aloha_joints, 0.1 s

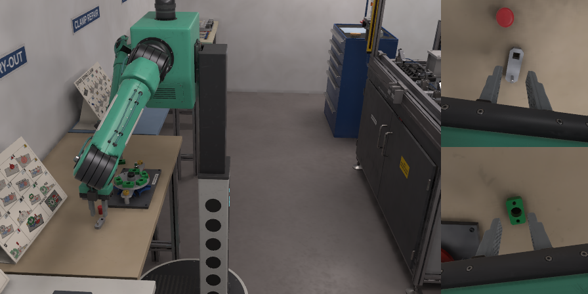R joints 65 45 -126 118 -138 57 -98, 328 -216 49, 0 0 -100, 22 -98 0, 38. L joints 24 60 -81 123 34 -68 -24, 285 272 50, 0 0 -100, -100 9 0, 35. Torso joints 905. Base. Camera -230 1693 1009, 4 -90 -43, -100 -5 1
[0.423, 1.054, -1.420, 2.139, 0.595, -1.195, -0.417, 0.32, 1.137, 0.781, -2.192, 2.059, -2.408, 0.999, -1.718, 0.35, 0.905, 0.000, 0.000, 0.000]

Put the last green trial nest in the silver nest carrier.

[0.422, 1.054, -1.420, 2.139, 0.595, -1.195, -0.417, 0.32, 1.126, 0.775, -2.199, 2.024, -2.408, 0.973, -1.750, 0.35, 0.905, 0.000, 0.000, 0.000]
